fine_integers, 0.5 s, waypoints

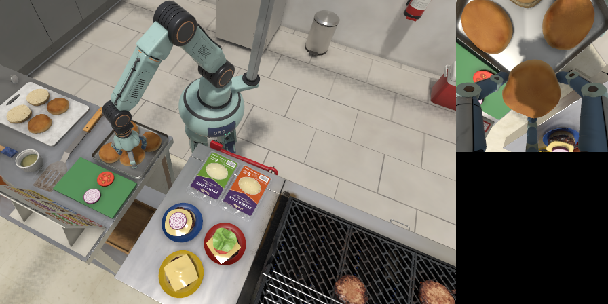R 193 -426 95, 1 -1 -100, 53 85 -1, 89, tips 0 -52 147, 46 26 147, -46 27 147. Base. Camera 901 -339 1121, -49 23 -84, 35 93 5
19262,-42576,9481,8589,30123,-135,8897,0,-5191,14671,4558,2641,14658,-4561,2676,14660,0,0,0

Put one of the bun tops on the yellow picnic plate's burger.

31165,-41276,10602,10001,28788,-127,7097,0,-4768,14676,4228,2405,14660,-4218,2435,14659,12,8,0
